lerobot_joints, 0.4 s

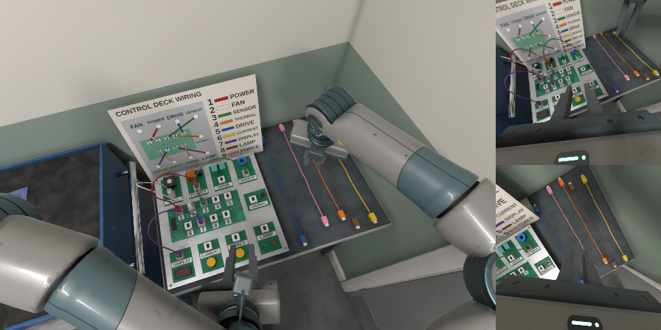R joints 124 47 -122 89 -76 79 60, 682 -388 190, 16 -7 -98, -41 -91 0, 20. L joints 124 -15 -93 114 -100 94 129, 445 -188 226, 70 0 -71, -1 -100 0, 30. Torso joints 590. Base. Camera 335 -225 805, 49 2 -87, -4 -100 -5
{"right_j1.pos": 124.0, "right_j2.pos": 46.6, "right_j3.pos": -122.5, "right_j4.pos": 88.6, "right_j5.pos": -76.2, "right_j6.pos": 79.2, "right_j7.pos": 60.1, "right_grip.pos": 15, "left_j1.pos": 124.0, "left_j2.pos": -15.2, "left_j3.pos": -92.7, "left_j4.pos": 114.3, "left_j5.pos": -99.8, "left_j6.pos": 94.2, "left_j7.pos": 129.0, "left_grip.pos": 23, "t1.pos": 589.9, "forward.pos": 0.0, "left.pos": 0.0, "turn_left.pos": 0.0}

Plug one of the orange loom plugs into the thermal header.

{"right_j1.pos": 118.0, "right_j2.pos": 47.8, "right_j3.pos": -121.4, "right_j4.pos": 85.4, "right_j5.pos": -89.3, "right_j6.pos": 63.5, "right_j7.pos": 46.4, "right_grip.pos": 18, "left_j1.pos": 121.9, "left_j2.pos": -13.8, "left_j3.pos": -93.3, "left_j4.pos": 105.3, "left_j5.pos": -106.0, "left_j6.pos": 86.3, "left_j7.pos": 111.8, "left_grip.pos": 26, "t1.pos": 590.0, "forward.pos": -0.1, "left.pos": 0.1, "turn_left.pos": 0.0}
